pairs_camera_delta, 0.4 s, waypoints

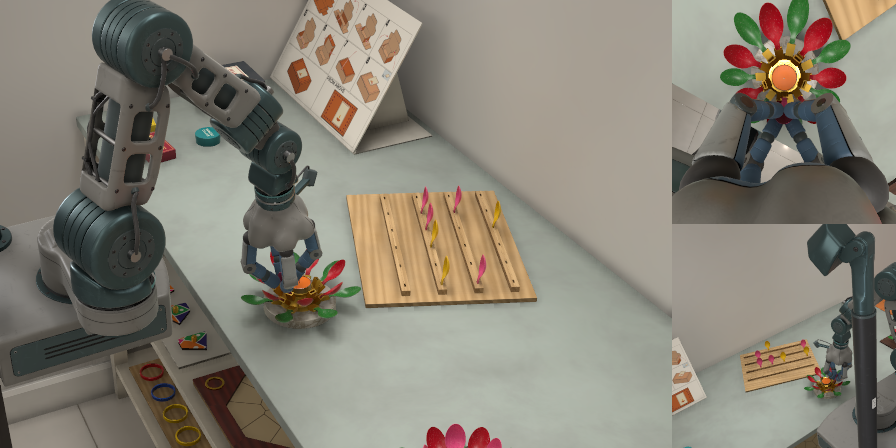R -82 84 1747, 5 76 65, 26 62 -74, 11, tips 0 -14 155, 13 0 155, 0 16 156, -16 0 156. Base. Camera 1085, 1 -85 -53

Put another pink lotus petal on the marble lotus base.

position x=+32 y=-43 z=-21 rotation rx=-1.1 ry=-7.5 rz=-6.4 grip=+15 thumb thumb_x=+0 thumb_y=-8 thumb_z=+2 index index_x=+9 index_y=+0 index_z=+2 middle middle_x=+0 middle_y=+6 middle_z=+1 ring ring_x=-6 ring_y=+0 ring_z=+1 | base forward=+0 left=+0 turn_left=+0.0
